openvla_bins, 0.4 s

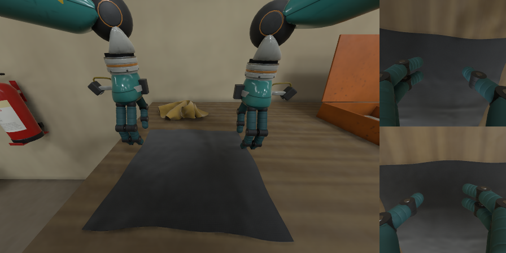R 147 24 348, 0 87 49, -5 49 -87, 57, tips 0 -37 146, 12 36 147, -12 36 147. L -133 12 345, 2 85 52, 3 -52 85, 57, tips 0 38 145, 12 -36 147, -12 -36 147. Base. Head 0 28. Camera 269, 0 -88 -47

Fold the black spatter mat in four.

132 159 140 122 129 129 119 128 128 128 128 128 128 128 128 128 121 160 149 117 127 130 118 128 128 128 128 128 128 128 128 128 128 128 128 128 128
